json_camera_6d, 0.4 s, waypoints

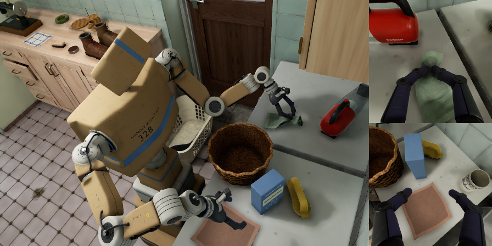R 171 295 969, 71 27 66, 37 65 -66, 78, tips 0 -48 146, 0 47 147. L 496 -35 1341, 61 78 14, -70 61 -37, 2, tips 0 9 146, 0 -9 147. Camera 1139, -18 -65 -74
{"right": {"position": [0.171, 0.295, 0.969], "rotation": [0.607, -0.708, -0.362, 0.367, 0.653, -0.663], "gripper": 0.078, "thumb": [0.000, -0.048, 0.146], "index": [0.000, 0.047, 0.147]}, "left": {"position": [0.496, -0.035, 1.341], "rotation": [0.373, -0.130, -0.919, -0.697, 0.614, -0.370], "gripper": 0.002, "thumb": [0.000, 0.009, 0.146], "index": [0.000, -0.009, 0.147]}}

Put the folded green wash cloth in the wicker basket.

{"right": {"position": [0.171, 0.295, 0.969], "rotation": [0.607, -0.708, -0.362, 0.366, 0.653, -0.663], "gripper": 0.078, "thumb": [0.000, -0.047, 0.146], "index": [0.000, 0.047, 0.147]}, "left": {"position": [0.502, -0.037, 1.339], "rotation": [0.378, -0.125, -0.917, -0.690, 0.622, -0.369], "gripper": 0.000, "thumb": [0.000, -0.012, 0.134], "index": [0.000, 0.023, 0.127]}}
